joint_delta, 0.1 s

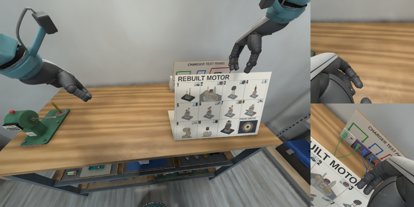R joints 145 47 -114 87 106 -87 34, 518 -295 317, -29 -4 -96, 96 1 -29, 47, tips 15 16 124, 21 78 126, 4 77 125. L joints 106 63 -62 130 95 -96 115, 412 197 263, -7 -58 -81, -75 -51 42, 11, tips 17 -28 106, 18 -66 107, 6 -43 75. Torso joints 261. Base. Head 0 43. Camera 169 0 471, 73 0 -68, 0 -100 0

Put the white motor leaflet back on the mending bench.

R541531486561495513529499t500500500i500500500m500500500 L500500500500499500500500t500500501i500500500m500499501 B500500500
